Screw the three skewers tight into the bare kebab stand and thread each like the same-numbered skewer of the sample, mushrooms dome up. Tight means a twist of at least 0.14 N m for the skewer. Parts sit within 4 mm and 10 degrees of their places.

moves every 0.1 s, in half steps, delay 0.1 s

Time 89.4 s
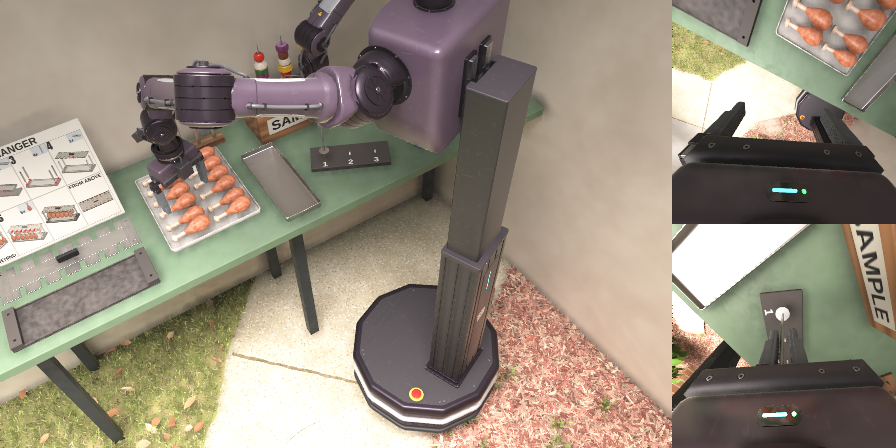C549 R469776583500600501482500598014e518658613 L394742482500600500559500581110e440637434

R504498499498392501500e497498497
R502498501498392501500e500506500
R502500501500392500500e498504499
R502498501500392500500e495500495
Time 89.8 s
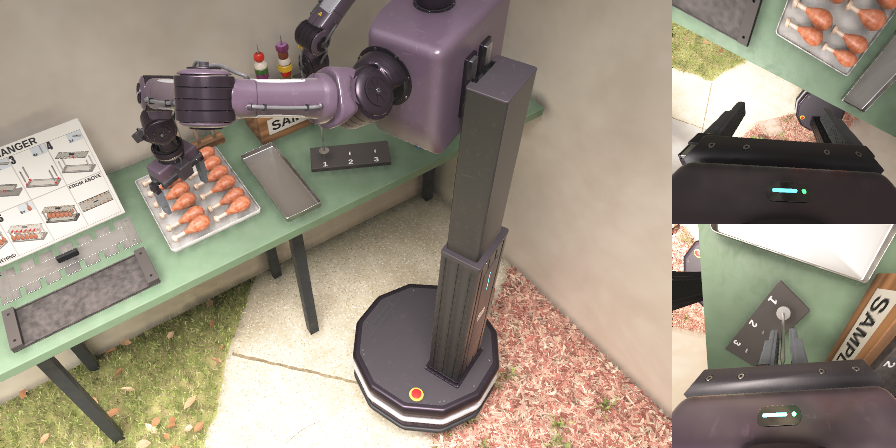C549 R469776583500600500415500553014e518659613 L394743482500600500559500581110e440637434

R504498499500392500500
R504500499500402500500
R502498499500444500500
R504498501500482500500
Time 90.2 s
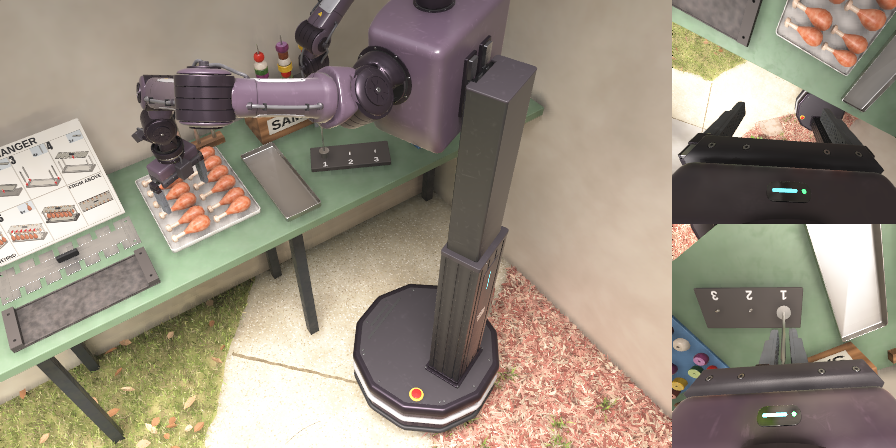C549 R469776583500600500403500476014e517656611 L394742482500600500559500581110e440637434

hold
R504500501500502500486
hold
hold
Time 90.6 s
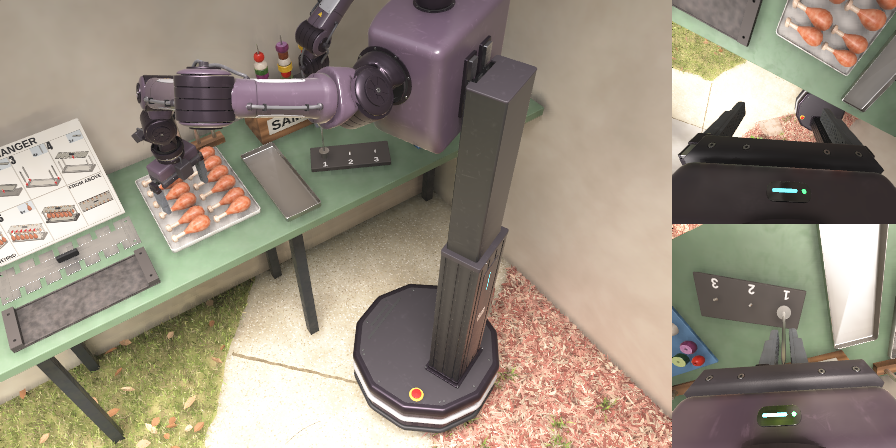C549 R469776583500600500405500468014e517655611 L394742482500600500559500581110e440637434

hold
hold
hold
R502498501500510500500
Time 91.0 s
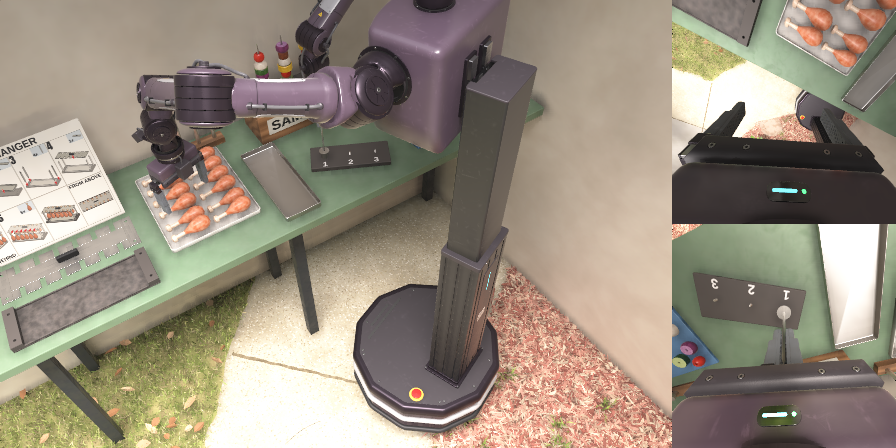C549 R469776583500600500405500469005e517655611 L394742482500600500559500580110e440637434

R502498499500550500500
R502498499500590500500
R502498499500606500500
R502498499500608500500
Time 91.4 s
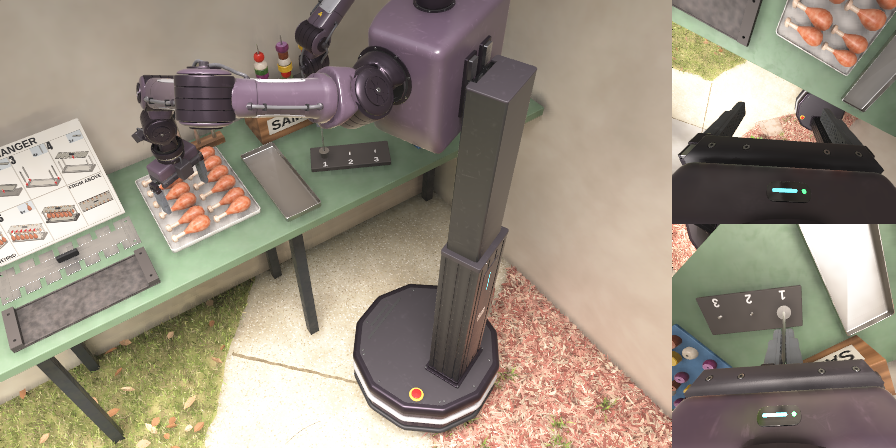C549 R469776583500600500400500505005e518658613 L394742482500600500559500581110e440637434

R500498500500610500500
R500498500500610500500
R500498500501608502500
R498498501501608502500
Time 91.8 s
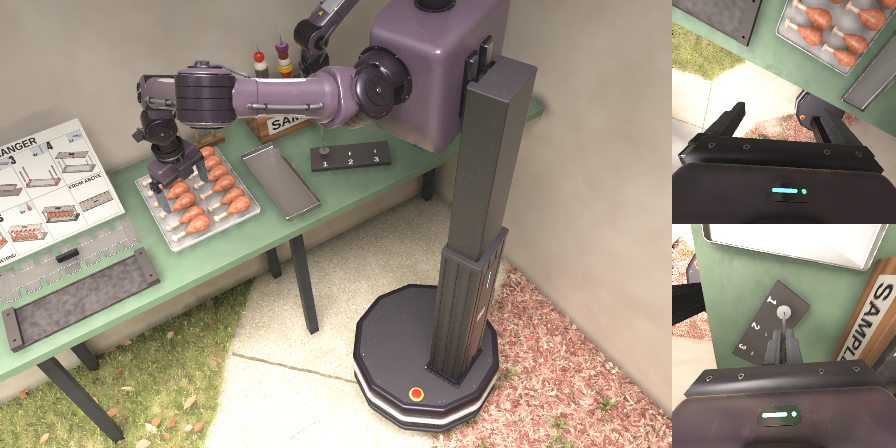C549 R469776583501600500437500577005e521666616 L394742482500600500559500581110e440637434

R499498502501608502500
R499498502501610502500
R497498503501610502500
R497498505501608502500e506524500
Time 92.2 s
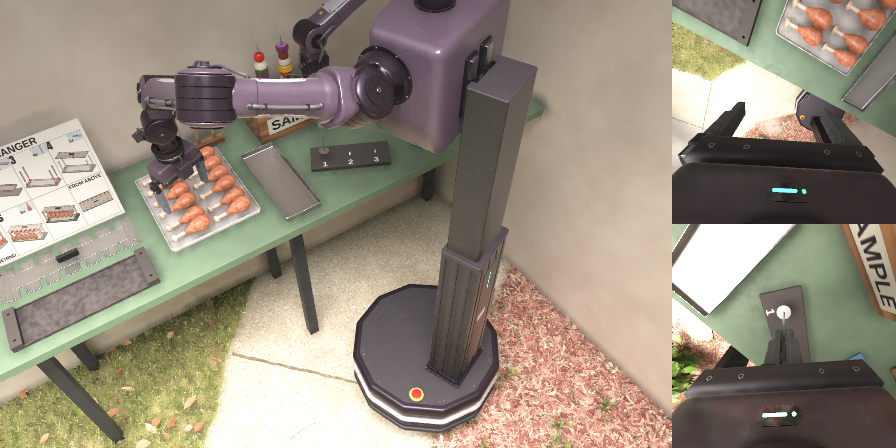C549 R470776582501600500514500599005e525673618 L394742482500600500559500581110e440637434

R497498505502608501500
R497498505502608501500
R500498506502610501500
R500498506502610501500e501516498
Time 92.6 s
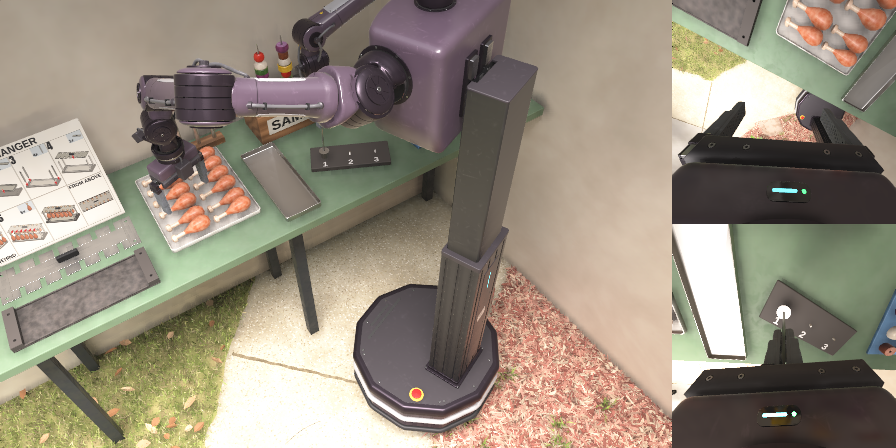C549 R469776582501600499583500556005e527679618 L394743482500600500559500581110e440637434

R500498506502608499500e495500497
R502498506502608499500
R502498508502608499500e493498496
R502498508502608499500e493498496
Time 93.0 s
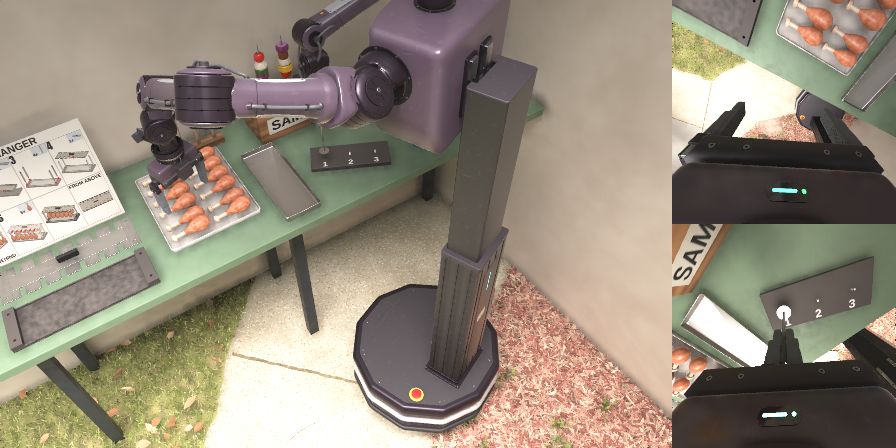C549 R469776582500600499597500476005e528682619 L394743482500600500559500581110e440637434

R504498507502610499500e493492498 L504498501
R503498505502610499500e493498496
R503498505502608499500e493496496
R505498505502608499500e495500497
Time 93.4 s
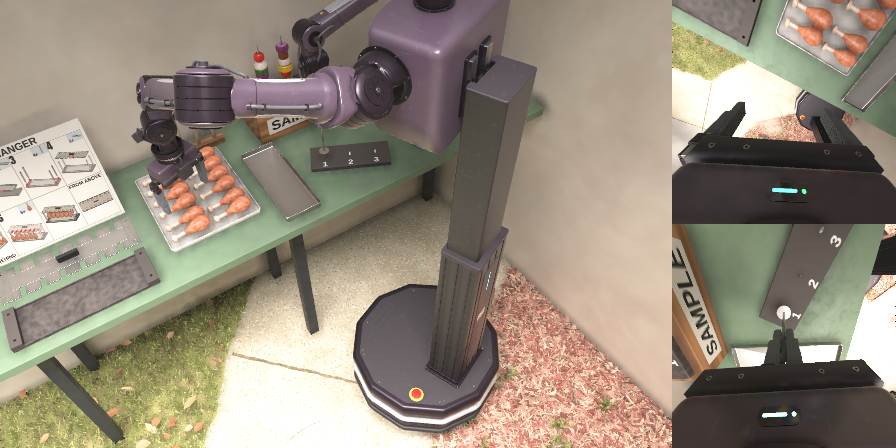C549 R469776582500600500548500412005e528681619 L394743482500600500559500581110e440637434

R505498505502608499500e493498496
R505498503500598500500
R505498503500558500500e495500497
R505498503500518500500
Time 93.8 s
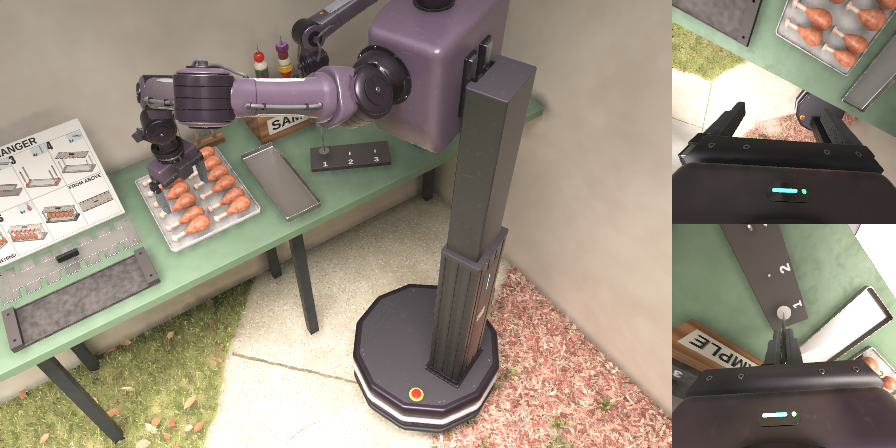C549 R469776582500600500470500405005e528682619 L394743482500600500559500580110e440636434

hold
hold
R505498503500500500510
R505498503500500500509
hold
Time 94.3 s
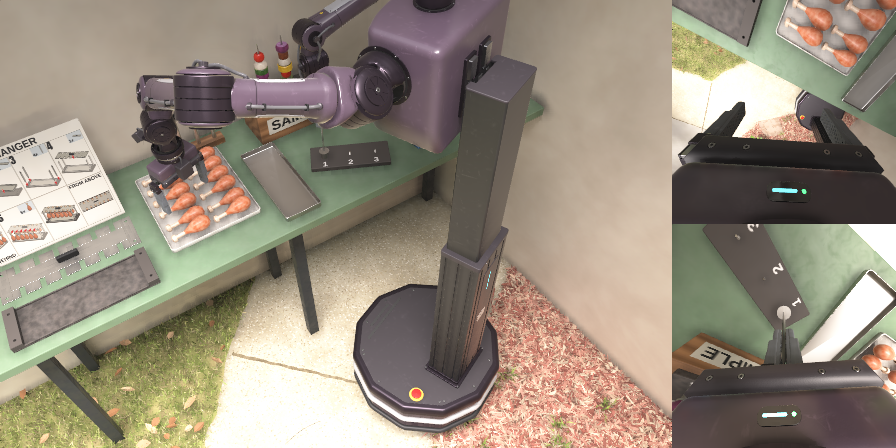C549 R469776583500600500462500408005e528681619 L394743482500600500559500581110e440637434

hold
R504498499500488500500
R502500499500448500500
R502500499500410500500
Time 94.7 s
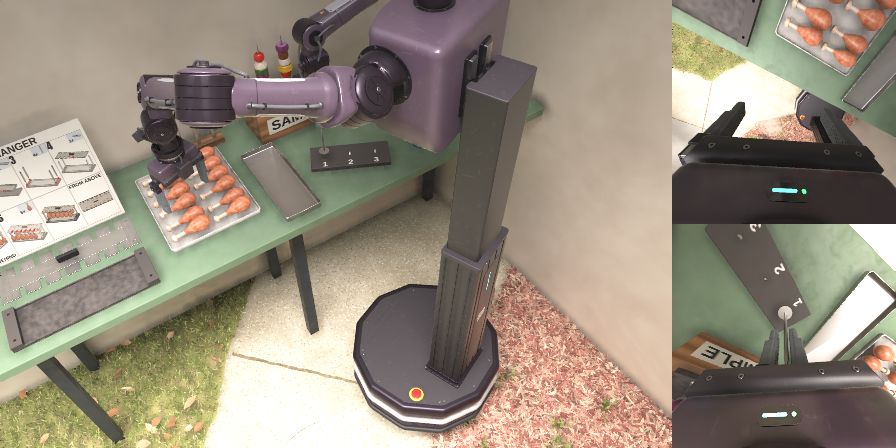C549 R469776583500600500465500406014e528681619 L394742482500600500559500580110e440637434

R502498499500394500500
R504498499500392500500e484474494
R504498501500392500500
R504498501500392500500
